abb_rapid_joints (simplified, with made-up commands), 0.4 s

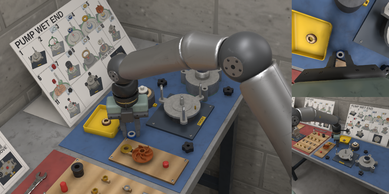R joints 17 34 9 86 -6 60 54, 602 -109 877, 0 -1 -100, -87 -50 0, 26. Torso joints 404. Camera 71 607 1714, 43 -65 -62, -87 -49 -8
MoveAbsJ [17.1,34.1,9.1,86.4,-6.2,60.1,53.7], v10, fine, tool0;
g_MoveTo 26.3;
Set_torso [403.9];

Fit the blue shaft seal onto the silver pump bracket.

MoveAbsJ [17.6,33.2,9.4,85.9,-5.7,61.3,52.8], v30, fine, tool0;
g_MoveTo 0.0;
